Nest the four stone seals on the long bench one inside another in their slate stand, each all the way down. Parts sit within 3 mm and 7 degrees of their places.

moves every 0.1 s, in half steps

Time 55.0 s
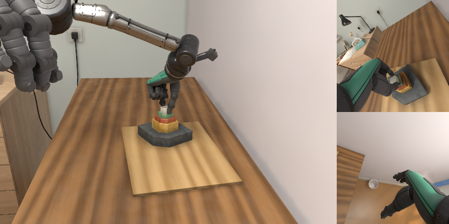C523 R461518317499600500595501470096t515488623i521606624m504606625r487607622l472604602e393498257 L501584458500600501558501419007t515469624i516439625m507455562r490457556l478458551e434513427

Lt501494499i501506499
Lt499501500i497499500
Lt499501500
Lt500502499i499499499
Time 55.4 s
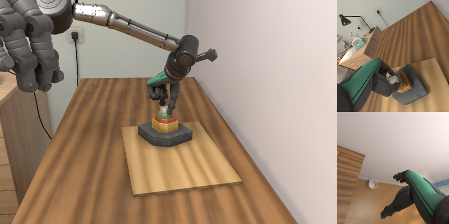C523 R461518317499600500595501470096t515488623i521606624m504606625r487607622l472604602e393498256 L501585458500600501558501419010t514471624i517437626m507455562r490457556l478458551e434513427

Li499498499
Lt500506500i498494500m500501503r500501502l500501501
L500496500t500505501i498493500m500502507r500500504l501503503
L500478500t500503501i499496500m500502507r500501504l500501504
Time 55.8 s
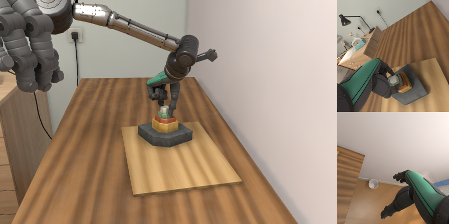C523 R461518317499600500595501470096t515488623i521606624m504606625r487607622l472604602e393498257 L501584458500600501558501419018t514477624i515430626m507457567r490457559l478460553e434513427

L500458500t501502501i500498500m500500506r500503504l500501503
L498438499t500506500i500494500m499499504r500503504l500499504
L496424499t500512500i500488500m499499503r500502503
L488416493t500516500i500484500m500500502r500500502l500500502
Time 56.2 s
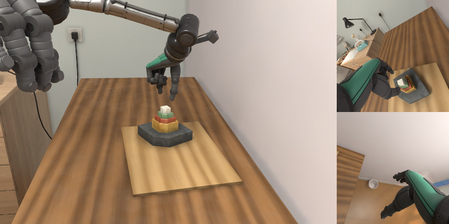C523 R461518317499600500595501470096t515488623i521606624m504606625r487607622l472604602e393498257 L500570457500600501558501418032t514485625i515421626m506456573r490461564l478459557e432508428

L478420485t500513500i500487500m500500502r500500502l500500501
L464446476l500501501
L454476469r500499502l501501502
L458492471
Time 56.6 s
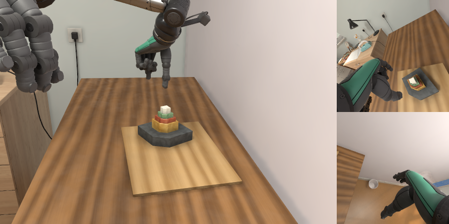C523 R461518317499600500595501470096t515488623i521606624m504606625r487607622l472604602e393498257 L492561452500600501558501418047t514496625i515411626m506456574r490460566l479461559e424499432

L469498480
L485500490
hold
hold
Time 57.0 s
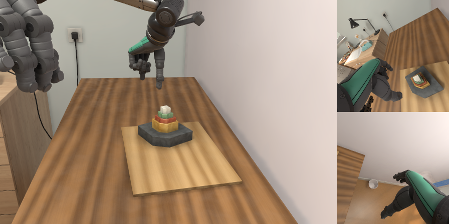C523 R461518317499600500595501470096t515488623i521606624m504606625r487607622l472604602e393498257 L489561450500600501558501419047t515496625i515411626m506456574r490460566l479461560e421497434

hold
hold
hold
hold
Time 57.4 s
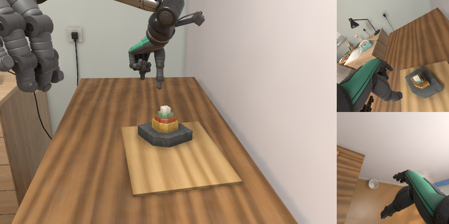C523 R461518317499600500595501470096t515488623i521606624m504606625r487607622l472604602e393498257 L489561450500600501558501419047t515496625i515411626m506456574r490460566l479461560e421497434

hold
hold
hold
hold
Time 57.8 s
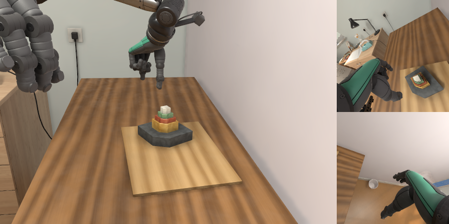C523 R461518317499600500595501470096t515488623i521606624m504606625r487607622l472604602e393498256 L490561450500600501558501419047t515496625i515411626m506456574r490460566l479461560e421497434

done
